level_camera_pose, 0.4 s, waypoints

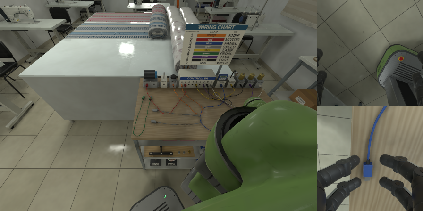R 430 659 376, 2 99 14, -14 -14 98, 26, tips 18 -21 146, 18 21 146, -18 21 146, -18 -22 146. L -562 696 -92, 0 100 0, 61 0 79, 126, tips 18 74 147, 18 -74 147, -18 -74 147, -18 74 147. Base. Head -30 50. Camera 719, 0 76 65, 100 -1 0
R608665344502599514486486598026t500500500i500500500m500500500r500500500 L360674227500600500561500579126t500500500i500500500m500500500r500500500 B500500500 E500500

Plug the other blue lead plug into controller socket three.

R609666345501599514486486598026t500499500m500501500 L361673228500600500561500579126 B500499500
